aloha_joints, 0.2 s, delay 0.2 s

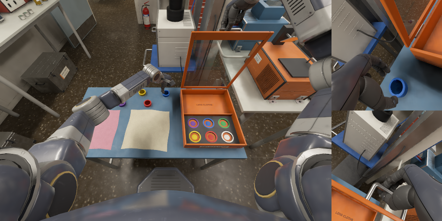R joints 36 101 -64 61 73 -89 24, 633 -245 409, -10 0 -100, 100 -1 -10, 0, tips 16 45 122, 27 48 125, 6 48 122, -10 43 56, -22 42 51. L joints 9 61 -72 52 49 -49 12, 648 -3 63, 0 0 -100, -86 51 0, 54, tips 15 -12 124, 23 -81 125, 6 -81 126, -10 -40 66, -21 -39 60. Torso joints 617. Base. Head 0 58. Camera 103 -2 664, 53 0 -85, 0 -100 0
[0.163, 1.062, -1.251, 0.907, 0.852, -0.849, 0.208, 0.56, 0.015, -0.012, 0.124, 0.023, -0.081, 0.125, 0.006, -0.081, 0.126, -0.010, -0.040, 0.066, -0.021, -0.039, 0.060, 0.622, 1.762, -1.115, 1.067, 1.276, -1.561, 0.420, 0.00, 0.016, 0.045, 0.122, 0.027, 0.048, 0.125, 0.006, 0.048, 0.122, -0.010, 0.043, 0.056, -0.022, 0.042, 0.051, 0.617, 0.000, 0.000, 0.000, 0.001, 1.011]

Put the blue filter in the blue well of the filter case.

[0.166, 1.061, -1.252, 0.913, 0.849, -0.850, 0.213, 0.56, 0.015, -0.012, 0.124, 0.023, -0.081, 0.125, 0.007, -0.082, 0.125, -0.010, -0.041, 0.066, -0.021, -0.039, 0.060, 0.526, 1.772, -1.126, 0.885, 1.245, -1.514, 0.336, 0.00, 0.019, 0.067, 0.112, 0.019, 0.037, 0.119, 0.005, 0.043, 0.119, -0.010, 0.043, 0.056, -0.022, 0.042, 0.051, 0.618, 0.000, 0.000, 0.000, 0.000, 1.011]
